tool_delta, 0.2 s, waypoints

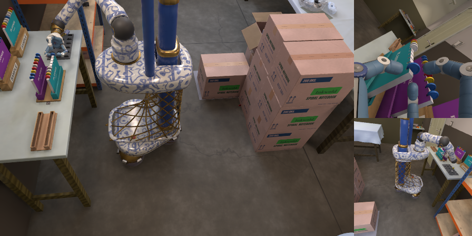R -608 1003 1138, 14 1 -99, -87 -47 -13, 35, tips 0 -26 132, 22 13 133, -23 13 132. Base. Camera 1915, 4 80 59, 100 -6 0

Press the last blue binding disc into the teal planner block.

R500500483500500500499t500500500i500499500m500500500 B500500500
